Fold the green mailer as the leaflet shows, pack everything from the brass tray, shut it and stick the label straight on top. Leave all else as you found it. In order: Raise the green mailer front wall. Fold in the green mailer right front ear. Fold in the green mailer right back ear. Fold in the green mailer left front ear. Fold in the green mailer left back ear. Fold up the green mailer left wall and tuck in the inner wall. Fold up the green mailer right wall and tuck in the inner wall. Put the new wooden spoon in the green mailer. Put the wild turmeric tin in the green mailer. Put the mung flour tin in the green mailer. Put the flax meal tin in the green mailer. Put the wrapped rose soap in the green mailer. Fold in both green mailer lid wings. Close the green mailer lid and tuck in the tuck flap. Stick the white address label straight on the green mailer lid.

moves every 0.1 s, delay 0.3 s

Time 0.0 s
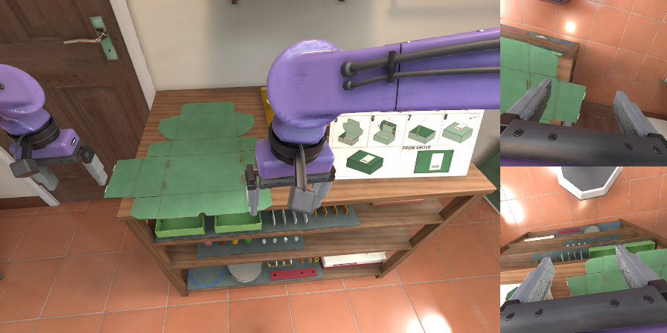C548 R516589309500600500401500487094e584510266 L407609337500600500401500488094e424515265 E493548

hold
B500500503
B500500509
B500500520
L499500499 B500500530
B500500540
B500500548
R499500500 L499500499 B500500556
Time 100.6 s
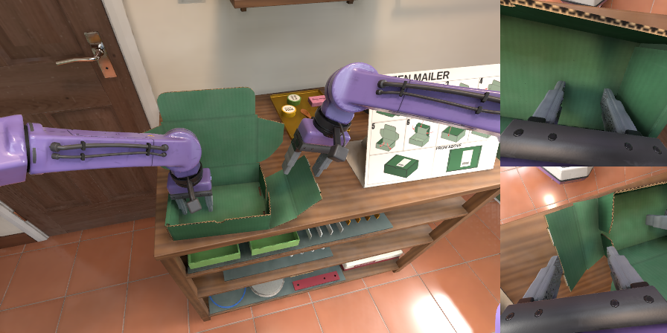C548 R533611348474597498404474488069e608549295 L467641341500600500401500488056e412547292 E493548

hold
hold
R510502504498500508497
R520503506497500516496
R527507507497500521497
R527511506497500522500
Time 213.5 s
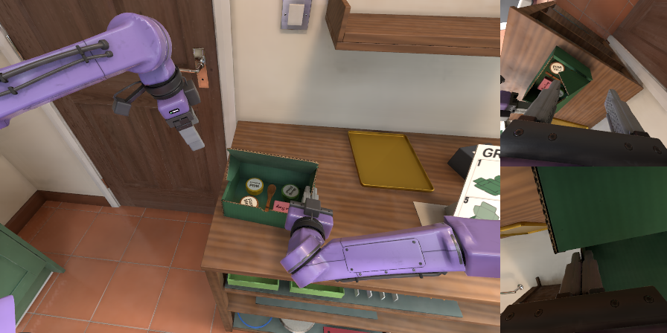C546 R541626351525525594404497526006e602576286 L471589363520596519472487595069e397550301 E512546

L558492509496514507500
L562498508497513507500e567494521
L559507503497513506500e562502517
L554515498497512505500e555506512
L543518494498510504500e542507507
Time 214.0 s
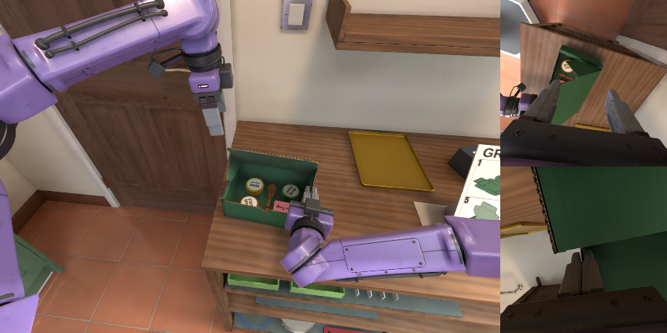C546 R541626351525525594404497526006e602576286 L485582366509599506501493600069e419542310 E512546

L532516493499507503500e530507505
L518510495500504502500
L507505498
hold
hold
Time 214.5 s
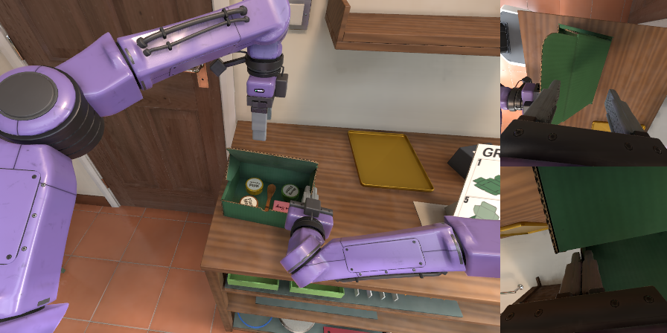C546 R541626351525525594404497526006e601576286 L510587365500600500521500598069e443544316 E512546

hold
R500500501
hold
hold
L500500501
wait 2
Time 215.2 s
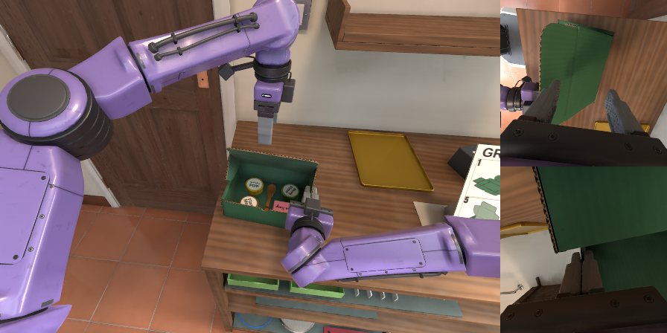C546 R541626351525525594404497526006e602576286 L512588364500600500523500597069e444545316 E512546

hold
L498505494
L497510488
L496514484501500499500
L495516483504500499500
L495519485508500498500
L496521486512500498500
L498523491511500497500
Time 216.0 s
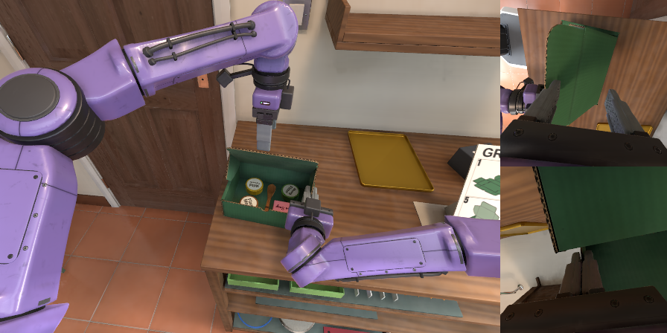C546 R541626351525525594403497526006e602576286 L511590362500600501523500597069e440545316 E512546

L499525495508500498500e485510502
L500525500
L501524504
L502521507499500500500
L502520508497500501500
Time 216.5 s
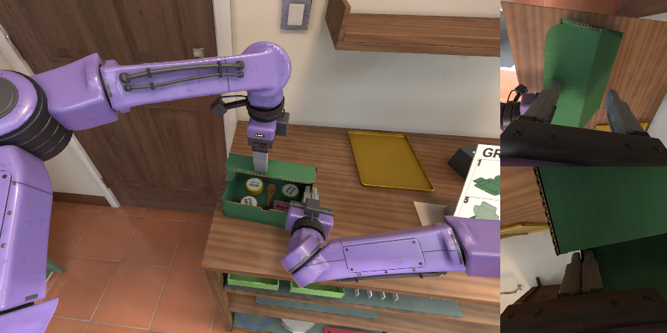C546 R541626351525525594404497526006e602576286 L510599356503599515523485596069e430545315 E512546

L505519506494500501500
L510518502492500502500
L514515500493500502500
L515511500495500501500
L510507501
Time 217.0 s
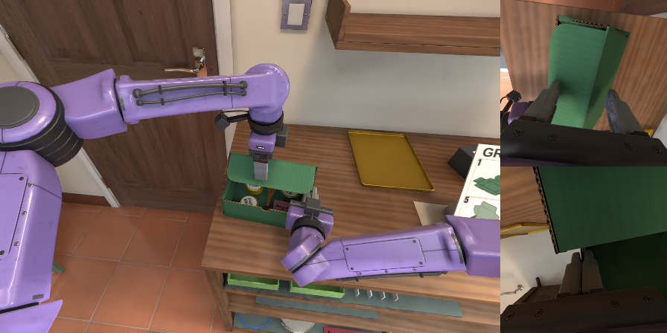C546 R541626351525525594404497526006e602576286 L511609357503599512523487597069e432550317 E512546

hold
hold
L500501501
hold
R500501500500500500530 L501501501500500500503
